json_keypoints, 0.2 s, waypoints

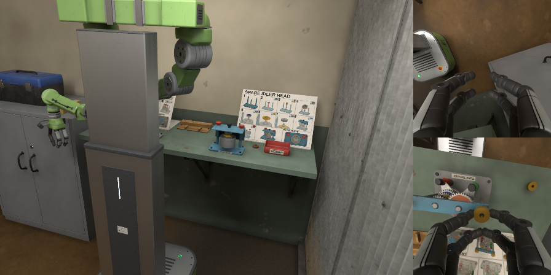R 418 259 139, 0 1 -100, -16 99 1, 22, tips 18 -19 146, 18 19 146, -18 5 141, -18 -5 141. L 146 571 -12, 0 0 -100, 34 94 0, 24, tips 19 20 146, 18 -20 147, -18 -20 147, -18 19 147. Base. Camera -987 -561 626, 89 25 -37, 28 -96 4
{"right": {"points": [418.0, 258.4, 259.2, 421.4, 238.6, 139.0, 414.6, 280.0, 139.3], "thumb": [18.3, -19.1, 146.1], "index": [18.4, 18.9, 146.1], "middle": [-18.4, 5.1, 141.4], "ring": [-18.4, -5.1, 141.2]}, "left": {"points": [145.6, 571.3, 108.4, 153.3, 591.8, -11.6, 138.3, 550.9, -11.6], "thumb": [18.7, 19.8, 146.4], "index": [18.4, -19.8, 146.6], "middle": [-18.4, -19.6, 146.6], "ring": [-18.4, 19.3, 146.8]}, "base": [0.0, 0.0, 0.000]}

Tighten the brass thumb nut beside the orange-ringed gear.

{"right": {"points": [415.7, 244.1, 260.1, 406.2, 235.1, 140.1, 424.5, 256.2, 140.3], "thumb": [18.3, 5.0, 134.8], "index": [18.4, -14.6, 128.3], "middle": [-18.4, -14.4, 129.7], "ring": [-18.4, 14.5, 130.0]}, "left": {"points": [145.5, 571.8, 107.9, 153.3, 592.5, -12.1, 138.4, 551.8, -12.2], "thumb": [17.9, 20.0, 146.6], "index": [18.4, -19.9, 146.4], "middle": [-18.4, -19.7, 146.9], "ring": [-18.4, 19.7, 147.1]}, "base": [-0.2, -0.1, 0.000]}
